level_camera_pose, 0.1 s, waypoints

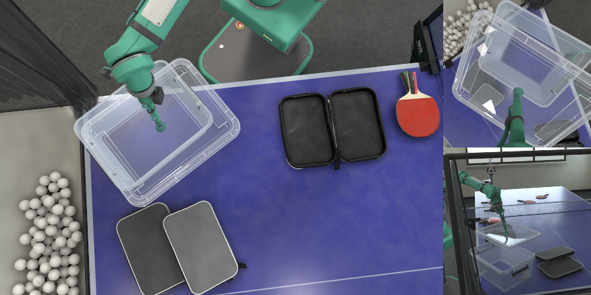R -171 972 238, 7 97 -25, 18 24 95, 0. Camera 1244, 1 98 18, 100 -1 0
R457743309507597475518524595000

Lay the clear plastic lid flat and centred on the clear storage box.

R444752317504596473520526595000
